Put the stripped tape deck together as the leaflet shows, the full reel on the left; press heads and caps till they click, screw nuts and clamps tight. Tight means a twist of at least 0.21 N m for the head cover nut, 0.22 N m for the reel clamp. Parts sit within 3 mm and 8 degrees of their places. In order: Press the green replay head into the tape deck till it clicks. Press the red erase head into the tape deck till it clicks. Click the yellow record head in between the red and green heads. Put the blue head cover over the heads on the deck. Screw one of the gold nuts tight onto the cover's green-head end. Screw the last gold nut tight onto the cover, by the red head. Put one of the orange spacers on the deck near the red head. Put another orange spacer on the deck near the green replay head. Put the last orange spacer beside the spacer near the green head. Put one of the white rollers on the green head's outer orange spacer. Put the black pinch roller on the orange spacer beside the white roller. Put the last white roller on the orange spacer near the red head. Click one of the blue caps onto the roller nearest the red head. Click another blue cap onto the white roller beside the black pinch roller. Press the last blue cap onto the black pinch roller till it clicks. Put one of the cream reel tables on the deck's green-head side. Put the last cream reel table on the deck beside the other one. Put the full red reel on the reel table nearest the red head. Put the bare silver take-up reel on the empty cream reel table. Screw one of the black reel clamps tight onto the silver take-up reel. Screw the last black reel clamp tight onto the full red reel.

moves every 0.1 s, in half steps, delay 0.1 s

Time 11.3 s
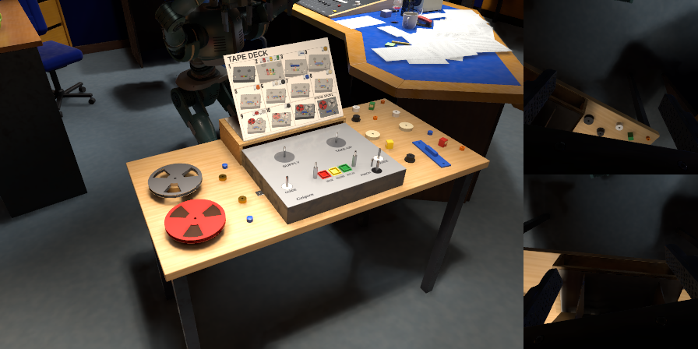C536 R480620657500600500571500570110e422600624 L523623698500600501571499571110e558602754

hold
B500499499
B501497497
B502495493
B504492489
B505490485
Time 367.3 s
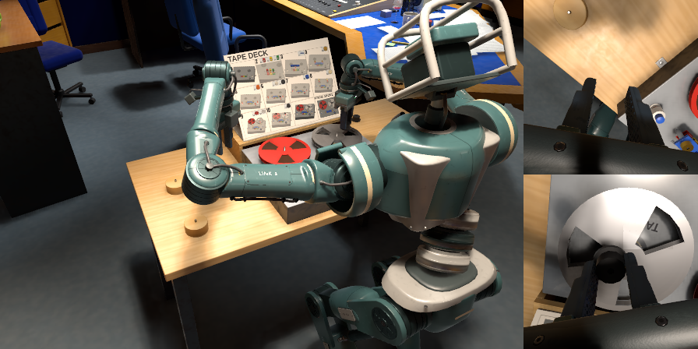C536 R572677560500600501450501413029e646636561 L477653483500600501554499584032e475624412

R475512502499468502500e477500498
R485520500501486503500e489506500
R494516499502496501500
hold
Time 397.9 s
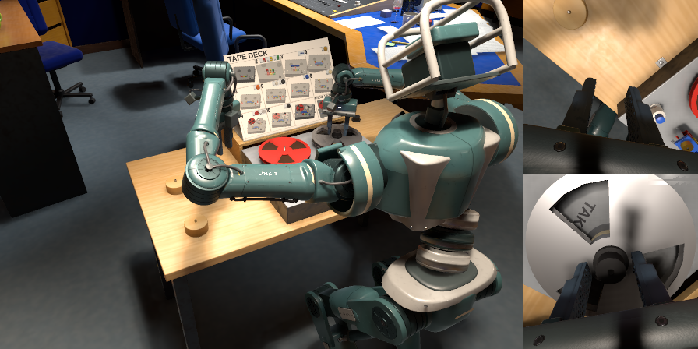C536 R568686560500600500400500507044e643640560 L477653483500600501554499584032e475625413

R500500500500390500500
R500500500500390500500
R500500500500398500500
R500500500500436500500
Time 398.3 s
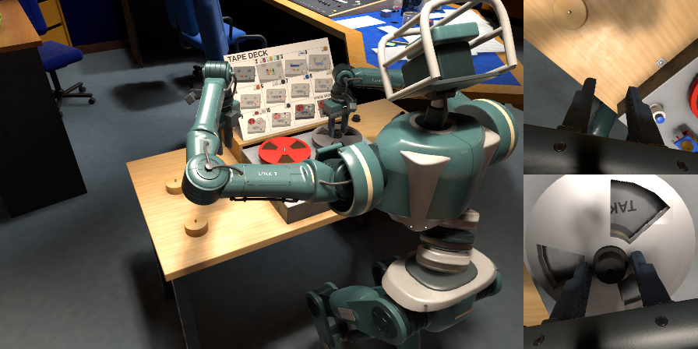C536 R568686560500600501424500435044e643640560 L477653483500600501554499584032e475625413

R500500500500476500500
hold
hold
R500500500500500500460
R500500500500500500460
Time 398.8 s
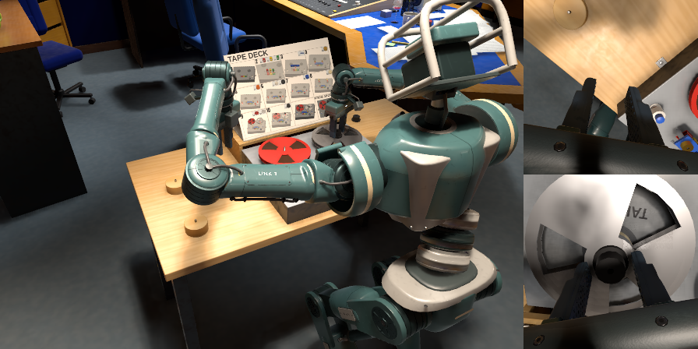C536 R568686560500600501432500427042e643640560 L477653483500600501554499584032e475625413

R500500500500500500460
R500500500500500500467
hold
hold
R500500500500508500500
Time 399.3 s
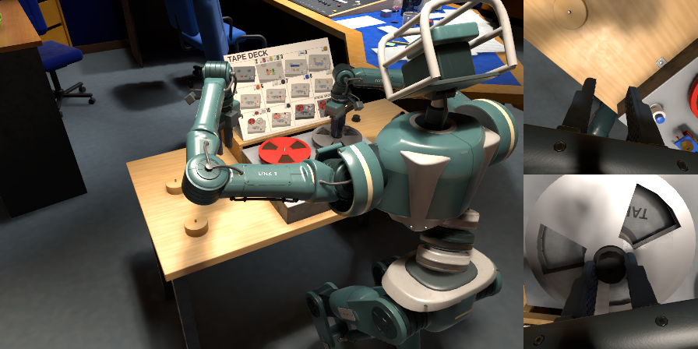C536 R568686561500600501432501427029e644640560 L477653483500600501554499584032e475625413

R500500500500544500500
R500500500500582500500
R500500500500604500500
R500500500500608500500
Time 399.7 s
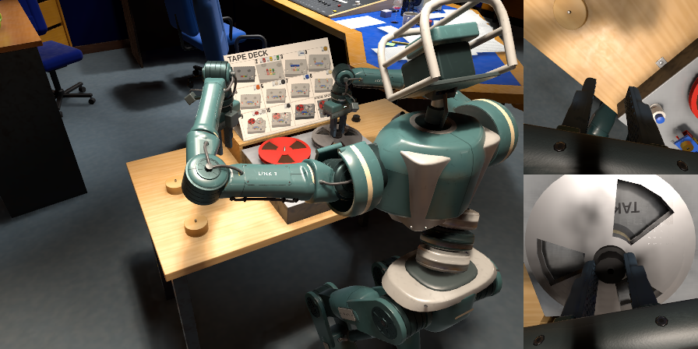C536 R568686561500600501409500459028e643640560 L477653483500600501554499584032e475625413

R500500500500608500500
R500500500500608500500e500494500
R500500500500608500500
R500500500500608500500
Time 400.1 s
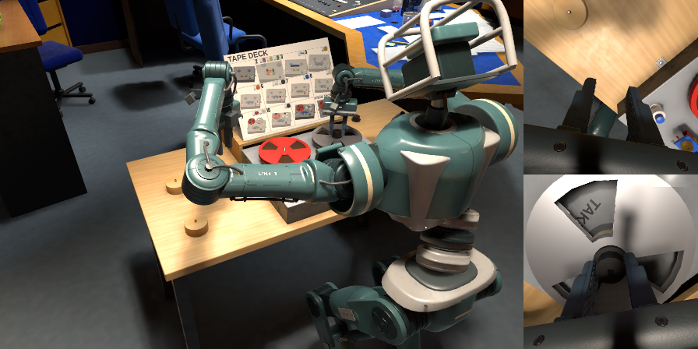C536 R568686561500600501407500536028e643640560 L477653483500600501554499584032e475624412

R500500500500608500500
R500500500500608500500
R500500500500608500500
R500500500500608500500
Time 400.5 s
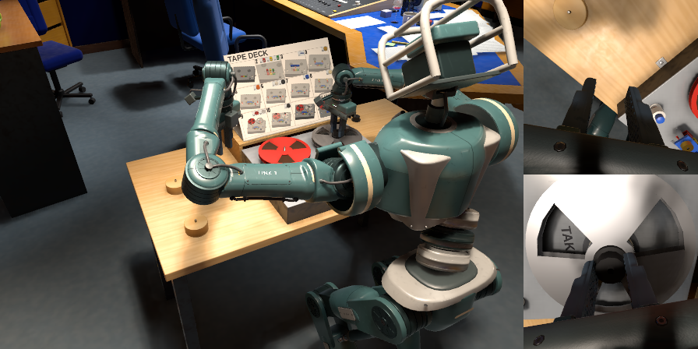C536 R568686560500600500459500591028e643640560 L477653483500600501554499584032e475624412

R500500500500608500500
R500500500500608500500
R500500500500608500500
R500500500500608500500e500492500 Le502500501
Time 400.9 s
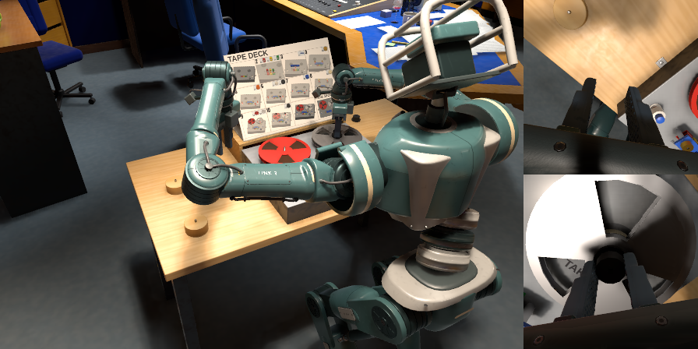C536 R568686560500600500536500593028e644640560 L477653483500600501554499584032e475624412

R500500500500608500500
R500500500500610500500
R500500500500610500500
R500500500500610500500
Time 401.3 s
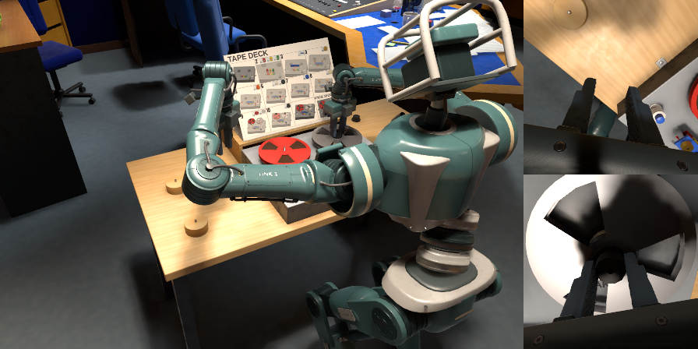C536 R568686560500600500595500532028e644639560 L477653483500600501554499584032e475624412

R500500500500610500500
R499500502500604500500
R499500502500568500500
R500500500
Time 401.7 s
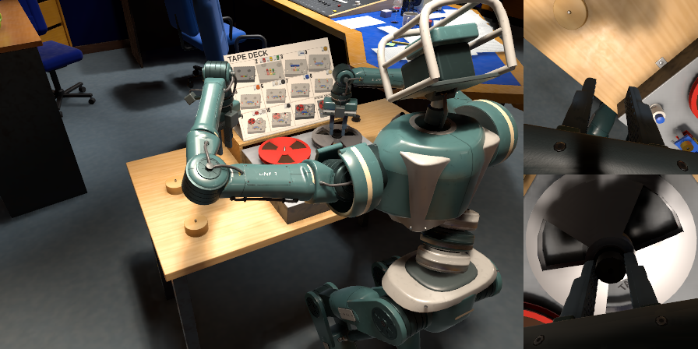C536 R568686561500600501595501467029e644639560 L477653483500600501554499584032e475624413

hold
hold
R500500500500504500515
hold
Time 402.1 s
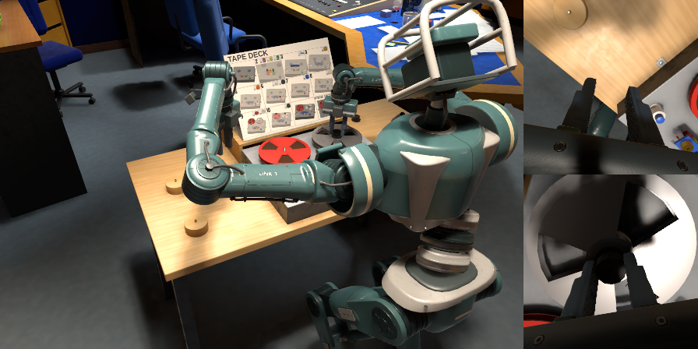C536 R568686561500600501594501465029e644639560 L477653483500600501554499584032e475624412

hold
R500500500500500500500
hold
hold
R500484500500500500509
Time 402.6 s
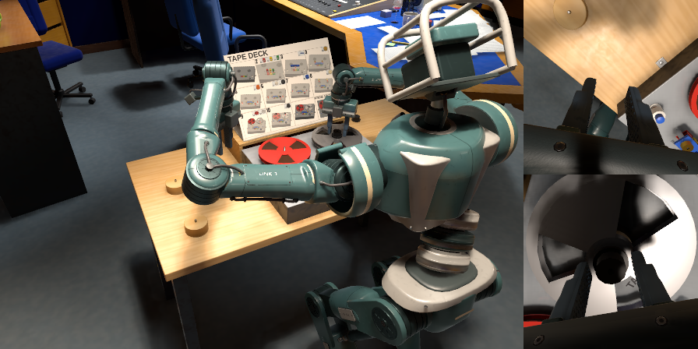C536 R568686561500600501593501464043e644639560 L477653483500600501554499584032e475625412

R505468502
R521462512500496500500
R541470521500492500500
R566484534500488500500
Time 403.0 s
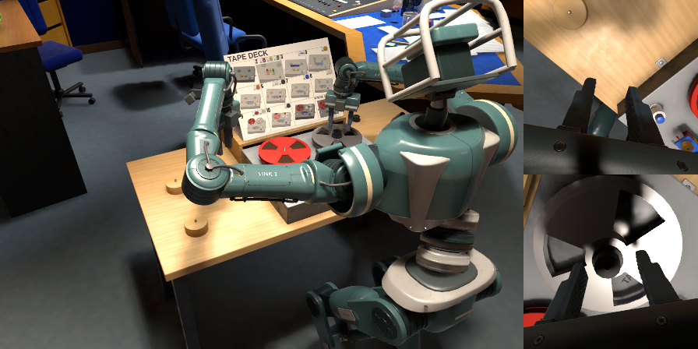C536 R573680563500600501594501467052e648636561 L477653483500600501554499584032e475625412

R583498544500484500500
R594504549500482500500
R596506549498482499500
R596506549498484499500
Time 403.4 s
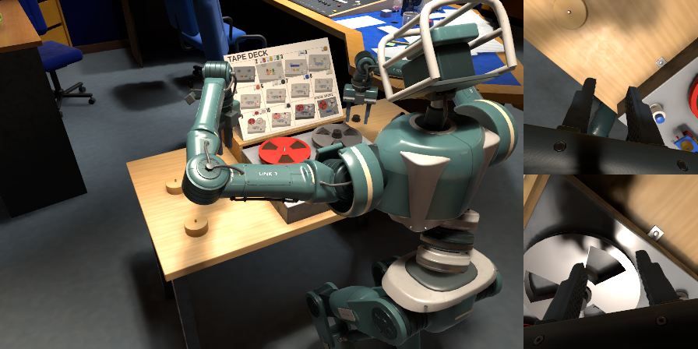C536 R592680573499600500598501479052e665637559 L477653483500600501554499584032e475625412

R596504549500484500500
R596504549501482498500
R596506549501482498500
R596508549500482500500
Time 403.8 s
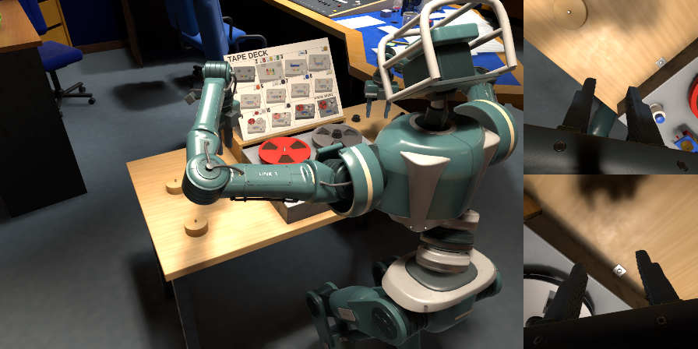C536 R612681583500600500600500491052e681639555 L477653483500600501554499584032e475625412

R596506549500482500500e559496471
R595504551500482500500
R595504551501484498500
R596506549501484498500
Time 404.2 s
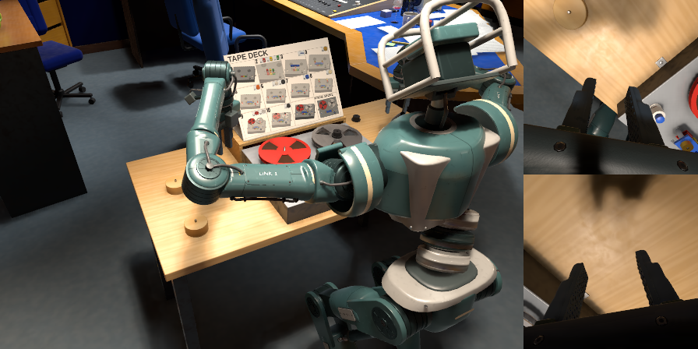C536 R632682594500600500600500504052e692639549 L477653483500600501554499584032e475624412

R596506549500482500500
R596506549500482500500
R596506549500482500500
R596504549501482498500
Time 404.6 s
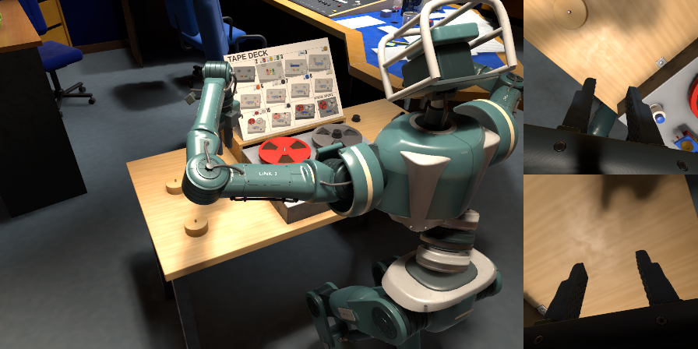C536 R653683605500600500599500517052e698640545 L477653483500600501554499584032e475624412

R594504549503482499500
R591506547502484501500
R583506544500484500500
R566504534501488498500
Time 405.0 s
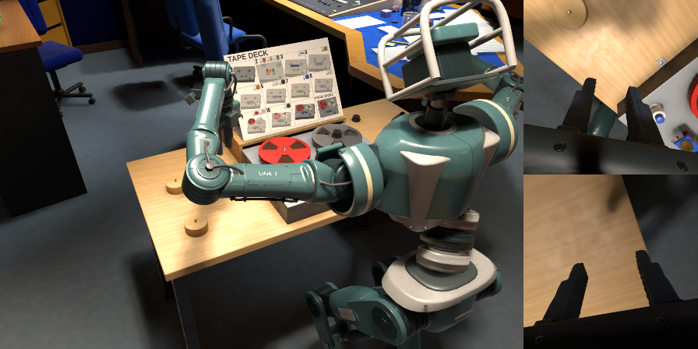C536 R672685615500600500596501529052e698640545 L477653483500600501554499584032e475624412

R544502524501492498500
R521500512
hold
hold
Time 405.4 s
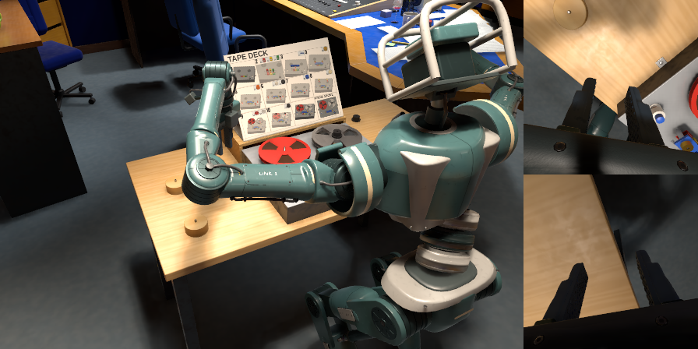C536 R678685618500600500595500532052e697640546 L477653483500600501554499584032e475624412

B500500501
B499498508
B497496520
R500500500500498500500 B495492535
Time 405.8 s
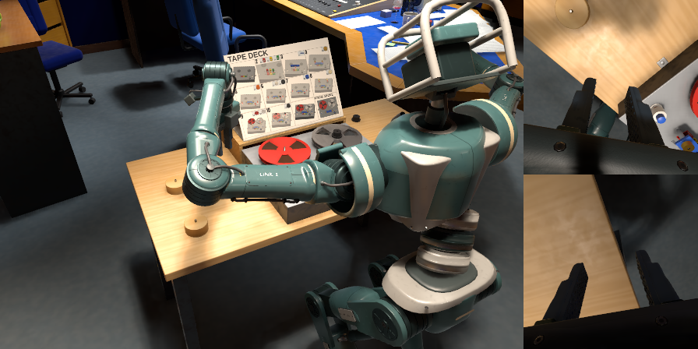C536 R675685620500600500594500534052e696640548 L477653480500600501552499585032e477624409

B494489549
B493487561
B492485569
B491484574
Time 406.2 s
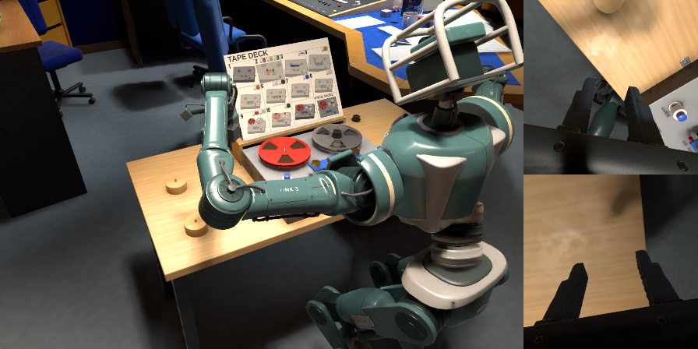C536 R651685629500600500586500551052e683640561 L480653457500600501537499593032e491624388

R500500500 B491484575
B491484573
B492485568
B493487561
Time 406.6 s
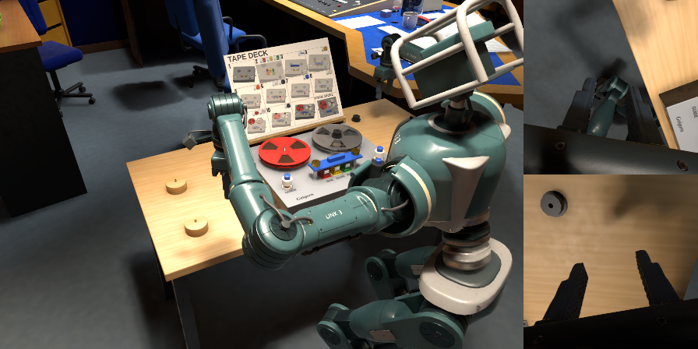C536 R618685634500600500573500568052e665640575 L488653430500600501516499599032e514624365

B494490550
B495492537
B497495522
hold
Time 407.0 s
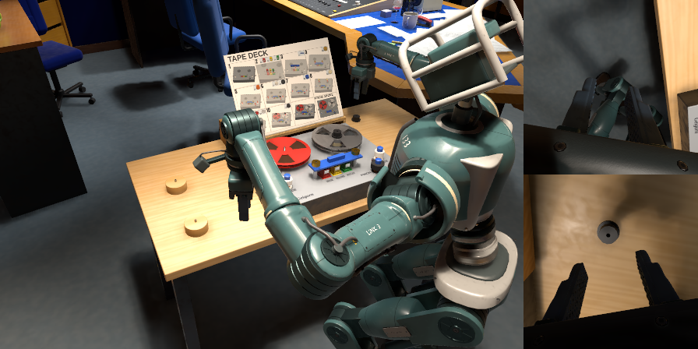C536 R601685634500600500565500576052e653640581 L495653416499600501505499600032e529624354

hold
hold
hold
R500514500
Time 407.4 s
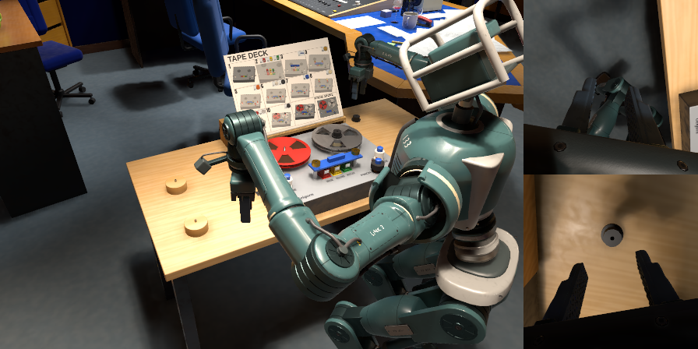C536 R601685634500600500565500576052e654640581 L495653416499600501505499600032e528624354

R501530498
R501550498
R502560496
R499554497
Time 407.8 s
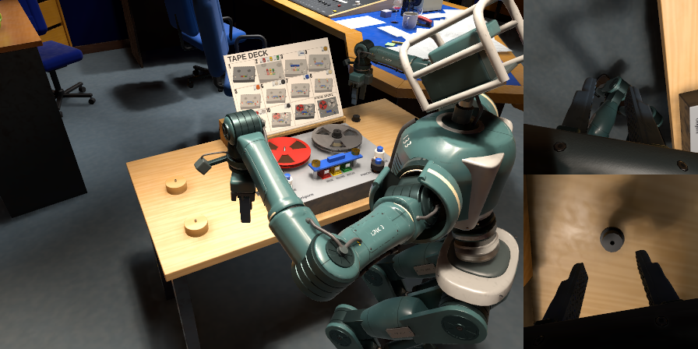C536 R601694634501600500565500576052e655643581 L495653416499600501505499600032e529624354

R501540498
R500520500
R500506500502502501500
hold
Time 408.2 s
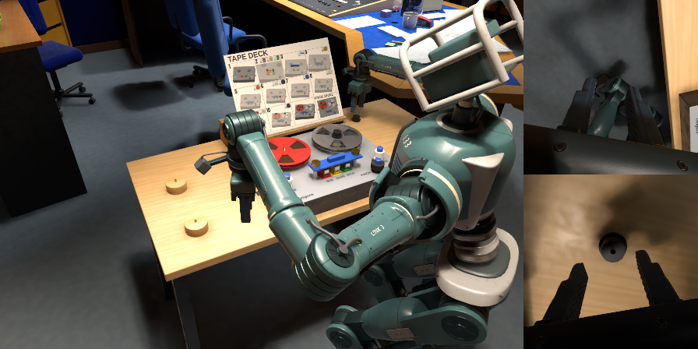C536 R601699634500600500565500576052e655645581 L495653416499600501505499600032e529624354

R500500500500500500500
hold
hold
R502510501
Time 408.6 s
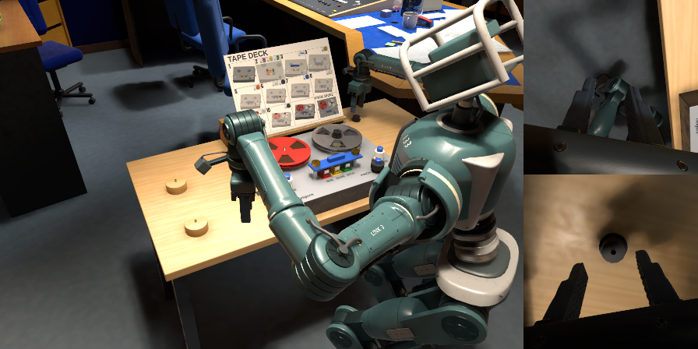C536 R601700634500600500565500576052e655645581 L495653416499600501505499600032e529624354

R504524502
R504538502
R504544502
R502540501
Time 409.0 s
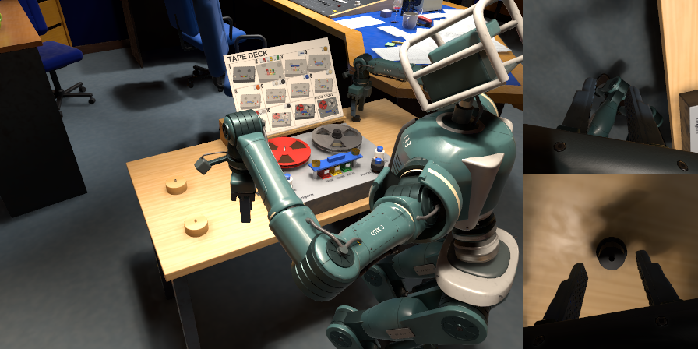C536 R602706634500600500565500576052e655647581 L495653416499600501505499600032e529624354

R500530500
R500518500
hold
hold
